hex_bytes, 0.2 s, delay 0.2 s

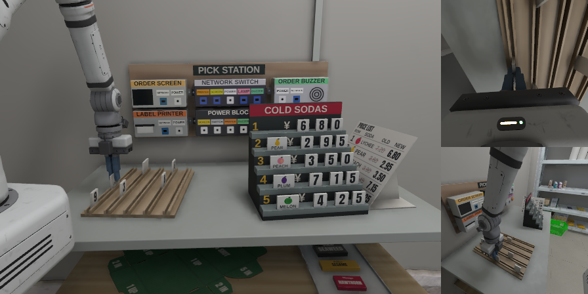R -319 290 828, 0 100 0, 100 0 -6, 4. Camera 337, 0 24 97, 100 1 0

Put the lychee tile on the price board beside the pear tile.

7E98D27108007FA871FF7
